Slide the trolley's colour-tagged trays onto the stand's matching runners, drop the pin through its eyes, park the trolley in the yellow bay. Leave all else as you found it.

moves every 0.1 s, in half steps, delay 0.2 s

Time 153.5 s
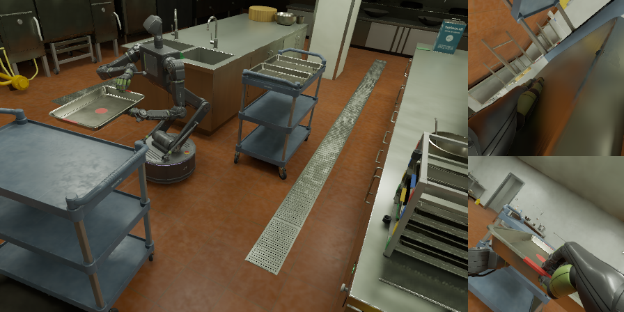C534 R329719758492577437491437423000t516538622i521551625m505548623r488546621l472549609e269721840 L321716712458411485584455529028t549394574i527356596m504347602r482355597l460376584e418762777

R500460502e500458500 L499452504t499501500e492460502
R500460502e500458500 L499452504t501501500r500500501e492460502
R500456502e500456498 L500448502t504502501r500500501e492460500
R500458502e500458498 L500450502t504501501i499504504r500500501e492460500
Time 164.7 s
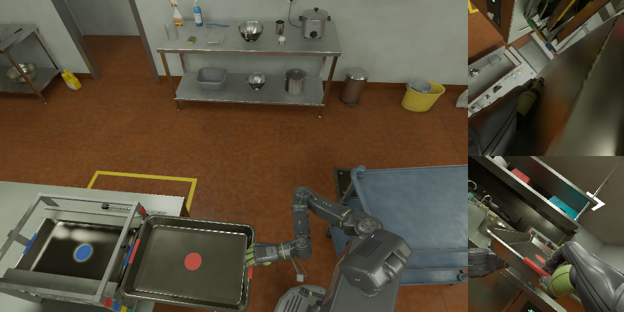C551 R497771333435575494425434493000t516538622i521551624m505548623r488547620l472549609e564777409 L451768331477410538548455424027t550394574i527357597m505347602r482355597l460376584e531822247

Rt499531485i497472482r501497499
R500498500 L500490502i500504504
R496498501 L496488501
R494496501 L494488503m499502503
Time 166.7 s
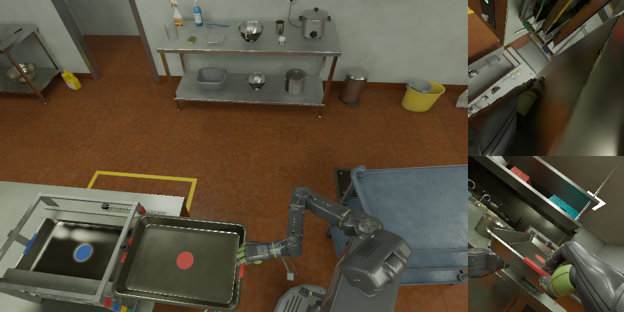C551 R489771335435575494425434493000t516538622i521551624m505548623r488546621l472549609e563776408 L443767332477411538548455424028t552395574i527357597m505347602r482355597l460376584e525820251

R494498501 L496492501i500503503m500503504
R494498501 L494490501
R494498501 L494490503t499500500
R496498500 L498490504i500504504
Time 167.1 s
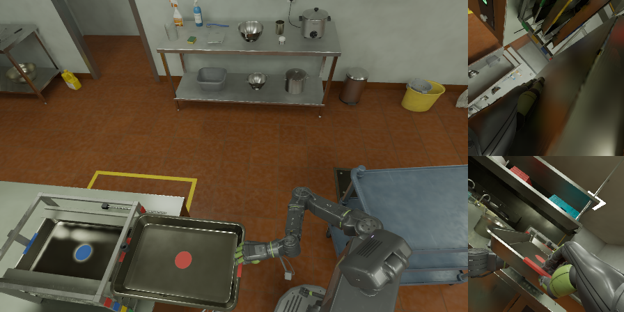C551 R487771335435575494425434493000t516538622i521551624m505548623r488546621l472549609e562776408 L440768333477411538548455424028t551395574i526356597m504347602r482355597l460376584e524819252

hold
R504498500t500531484r501496498 L504490500t499500500
hold
hold
R500498502 L500490502
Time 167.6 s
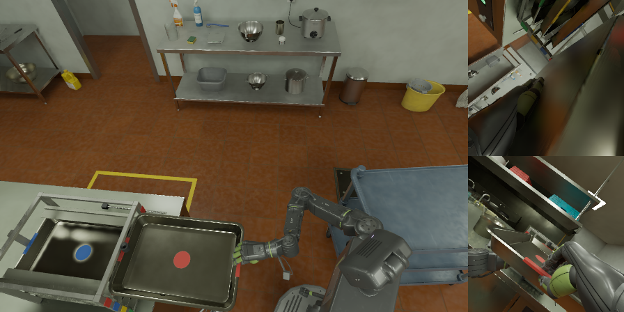C551 R485771335435575494425434493000t516538622i521551624m505548623r488546621l472549609e562776408 L439767333477410538548455424028t549394574i527357597m504347602r482355597l460376584e523819252

R494498503 L492488503501500504500m501503503
R479498503500500500500e496492501 L479486503
R467498506e494494499 L467484506501500504500t500500501
R459498507498500500500e491494495 L459488507
R455498506e489494493 L457492507
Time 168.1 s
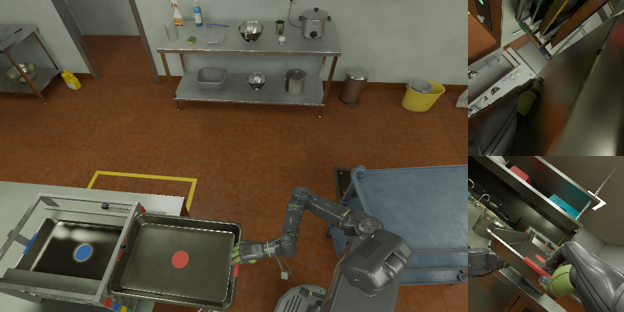C551 R483771336434575494425434493000t516538622i521551624m505548623r488546621l472549609e562775408 L436767333478410539548456424028t549394574i527356596m505347602r482355597l460376584e521818254

R459502505500498500500e491496493 L469500506i500504505
R469504506e493496493 L487510504
R473504505e493500493 L514520502502500502500t500501500m499503504
R469502504500502500500e489498491 L534532498t504501500
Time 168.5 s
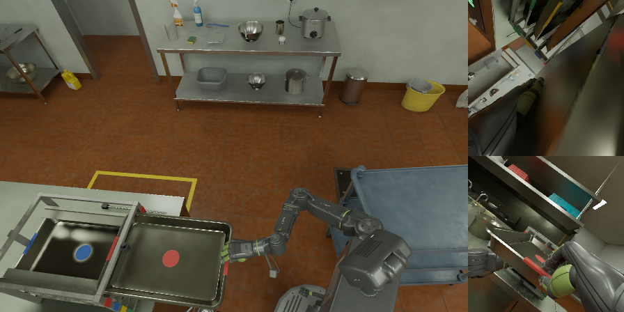C551 R473771337434575493425434493000t516538622i521551624m505548623r488546621l472549609e559774406 L427767334478410539548456424028t549394574i527356596m505346602r482355597l460376584e515815259

R455502506500504500500e482494484 L555540495t506502500m499500501
R438500510500506500500e475490477 L571544493t505501500i500498498m500498498
R426498511500506500500e469486470 L584542490502500500500t503501500i500497496m500498497
R422496510500506500500e466482466 L592538489i500497496m500497496
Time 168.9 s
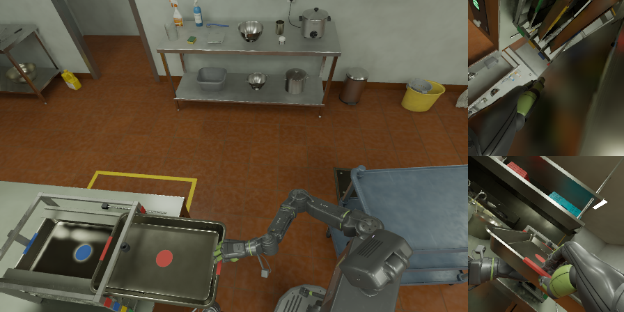C551 R465773338434575493426433494000t516538622i521550624m505548623r488546621l472549609e557774404 L433774334480410538549457424026t552395575i527360601m505349605r482355597l460376584e522819259

R430496511500506498500 L594536489502500500500m500498497
R440496511500506498500 L594536491
R457496507t500531485i497473483l501499499 L594534491502500500500
R479498503 L594536491e590506491
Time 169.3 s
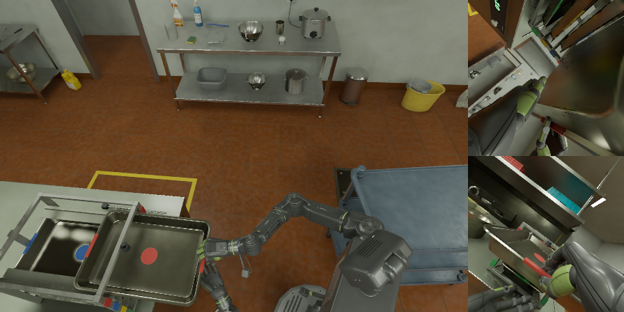C551 R448773340434575496425434497000t516538622i521550624m505548623r488547621l472549609e550771397 L452783332479410537548457424028t555396575i527357597m505348604r482355597l460376584e541826256

R494498503 L594536491
R498498504500502500500 L594536491502500500500
L588534493e585490496
L584532492e568486484
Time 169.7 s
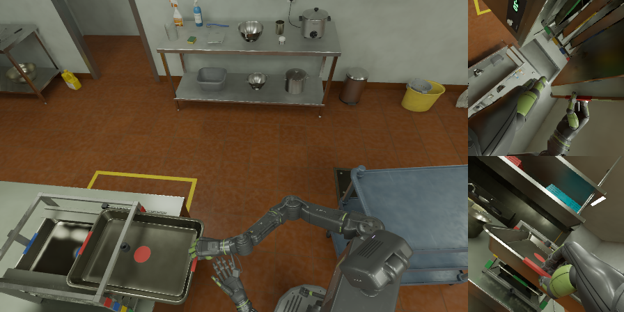C551 R441773341434575497425434498000t516538622i521550624m505548623r488547621l472549609e548769393 L473791330478409537548457423028t555396575i527357597m505349605r482355597l460376584e562828253

L567524494502500502500e547486478
R504498499 L545516495e528490485
L522508499
hold
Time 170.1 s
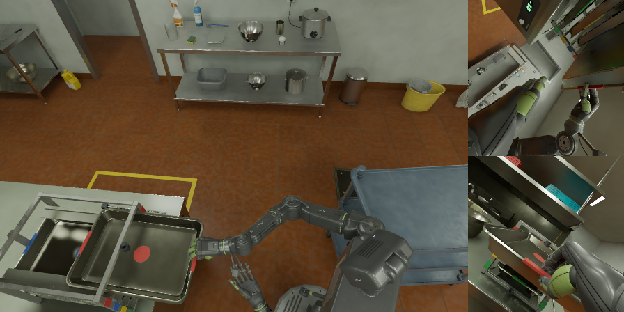C551 R441773341433574497426433499000t516538622i521550624m505548623r488547621l472549609e548769393 L490799328478409535548458423028t555396575i527357597m505349605r482355597l460376584e577825251

hold
hold
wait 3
R504496499t501531485r501495497l502499500
hold
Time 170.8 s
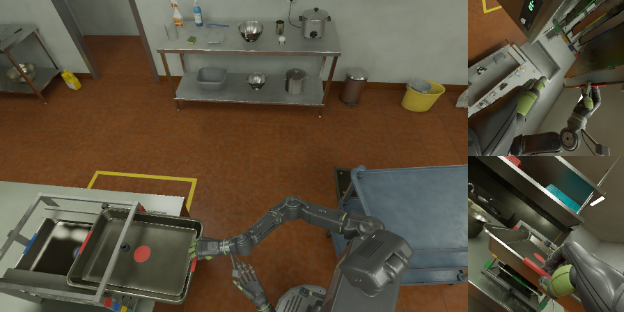C551 R441773341433574497426433499000t516538622i521550624m505548623r488547621l472549609e548770393 L493800328479409535548459423028t555396575i527357597m505349605r482355597l460376584e579824250

hold
R504498500 B501501500
B507503500
R502498500 B518507500
B530512500
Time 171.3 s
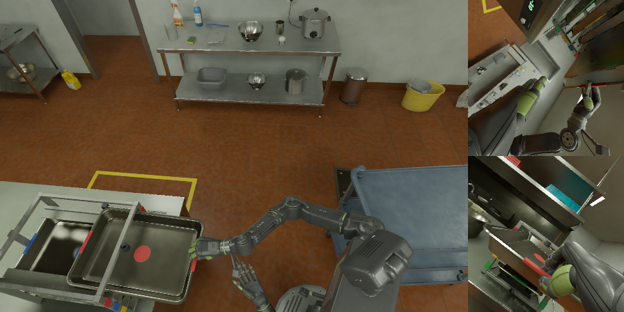C551 R441773341433574497426433499000t516538622i521550624m505548623r488547621l473549609e548770393 L493800328479409535549459423028t555396575i527357597m505349605r482355597l460376584e579824250

B539516500
L488504501 B546519500
Ri497474484m500489493l500498499 B551521500
B553521500
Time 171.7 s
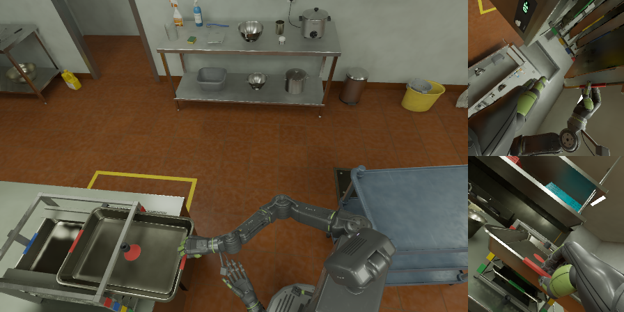C551 R427772343433574497426433499000t516537622i521550624m505548623r488547621l473549609e535770395 L479799331479409535549459423028t555396575i527357597m505349605r482355597l460376584e566824252

B552521501
B549520501
B543518500
B535515500
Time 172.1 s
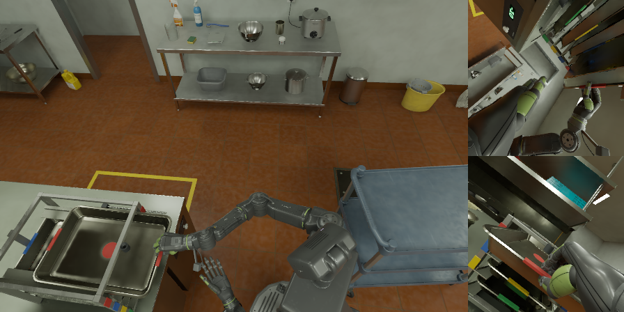C551 R405772346433574497426433498000t516537622i521550624m504548623r488547621l473548609e510769398 L456800333479409535549459423028t555396575i527357597m505349605r482355597l460376584e541824255

B526511500
B516506500
hold
hold
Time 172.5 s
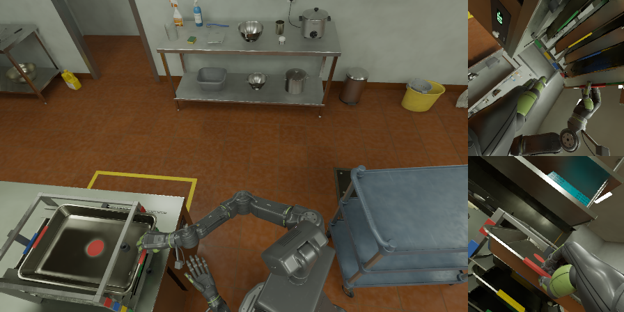C551 R387772349433575497425433498000t516537622i521550624m504548623r488547621l473548609e493769400 L439800336479409535549459423028t555396575i527357597m505349605r482355597l460376584e525824258

hold
hold
hold
hold
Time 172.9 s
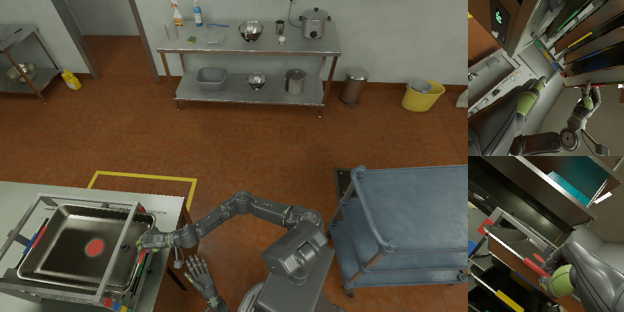C551 R386772349433574497426433499000t516537622i521550624m504548623r488547621l472548609e491769401 L438799336479409535549459423028t555396575i527357597m505349605r482355597l460376584e523824258

hold
hold
R498500500500500500500t500522491i498483491m501492495r500497498
Rt500505498i500496498m500498499r500499500l500499500
Rt500498500i500501500m500501500r500502500l500502500
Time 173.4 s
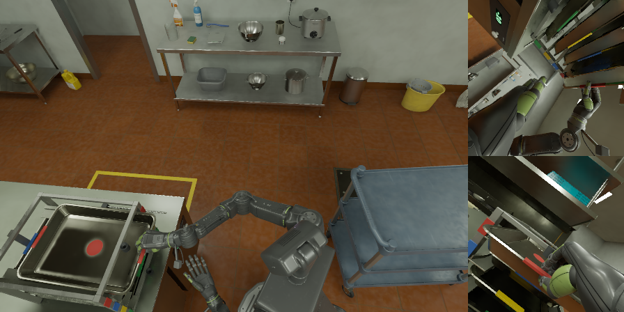C551 R386772349433574497426433499000t516537622i521550624m504548623r488547621l473548609e491769400 L438800336479409535549459423028t555396575i527357597m505349605r482355597l460376584e523824258

R498498498t500497500i500503500m499504500r500504500l500503500
R498498498t499494500i500509500m500510500r500510501l500507500
R500496498t499488501i500516500m500516501r500518501l499520501
R504494499t499488502m500514502r500514500l499517500
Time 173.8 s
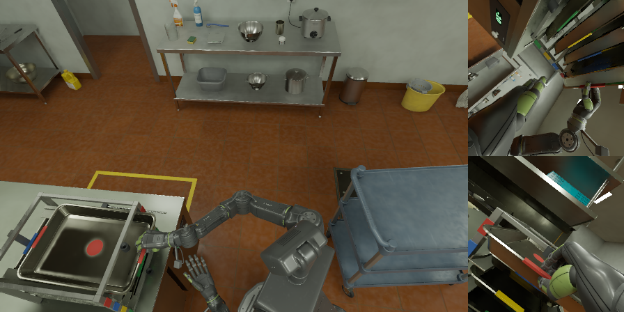C551 R386772349433574497426433499003t516534622i521553625m504551623r488550621l473551609e491769401 L438800336479409535549459423028t555396575i527357597m505349605r482355597l460376584e523824258

R508490501t499496502i500508501r500510500l500511500
R518484502500502498500t500501501r500505500l501505499
R528480503500506498500m500501500
R537488507500512496500m500501500
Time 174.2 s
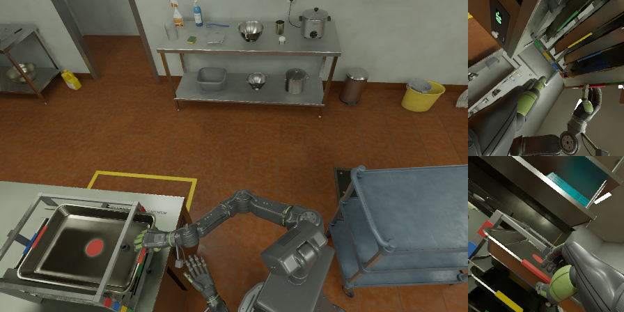C551 R389770349433574497426433499028t515524624i522568625m504566625r488566621l472568609e492769402 L438800336479409535549459423028t555396575i527357597m505349605r482355597l460376584e523824258

R543502509501518494500
R543516511501524494500
R537524513501526492500e506512503
R517526510501520494500e502506500
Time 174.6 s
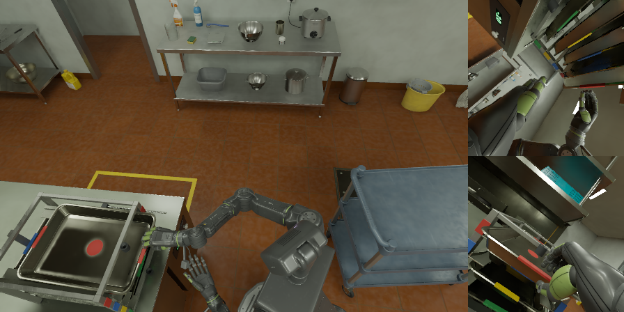C551 R397768351435576503424435505026t515526624i522567625m504567625r488568622l473570609e493769404 L438800336479409535549459423028t555396575i527357597m505349605r482355597l460376584e523824258

R495526509500514496500
R473522509
R457514507500502498500
R449506506
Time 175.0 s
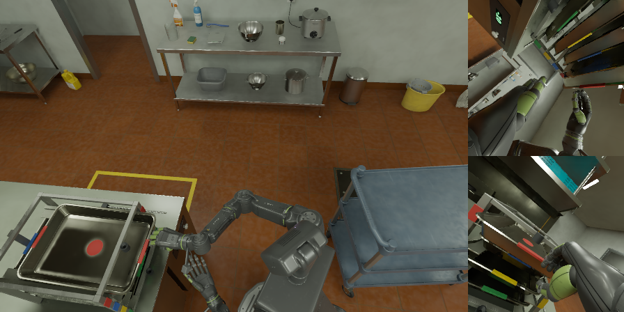C551 R401774354439579513423438517026t515526624i522567625m504567625r488568622l473570609e493771403 L438800336479409535549459423028t555396575i527357597m505349605r482355597l460376584e523824258

R445502507
R443504507i499501500m500503501
R443504507
R447502506m500504501e486480484
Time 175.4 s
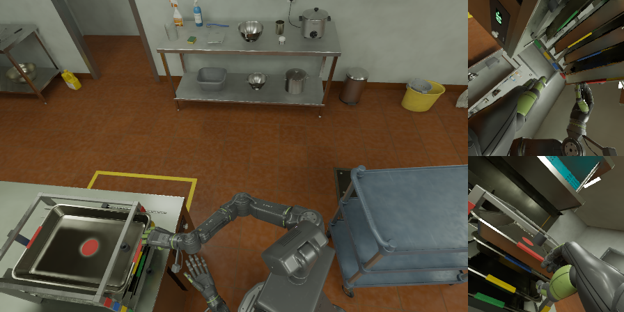C551 R391774356440579513423438517024t515526624i521566625m504565624r488568622l473570609e491770399 L438799336479409535549459423028t555396575i527357597m505349605r482355597l460376584e523824258

R453502504m500504502e487474488
R463502504m500504502e491476493
R475502503m500504502e494478499
R486502502
